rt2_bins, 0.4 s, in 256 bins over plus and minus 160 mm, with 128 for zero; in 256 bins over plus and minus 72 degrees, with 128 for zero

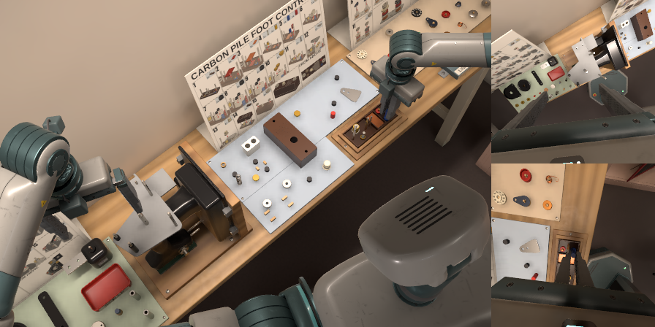R 544 -263 48, 0 0 -100, -94 -34 0, 12. L 361 450 400, 0 0 -100, 0 -100 0, 128. Base. Camera -54 238 1260, 44 -7 -90, -33 -94 -9

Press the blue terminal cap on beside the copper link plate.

0 129 128 125 128 128 128 254 128 128 128 128 128 128 0 128 128 128
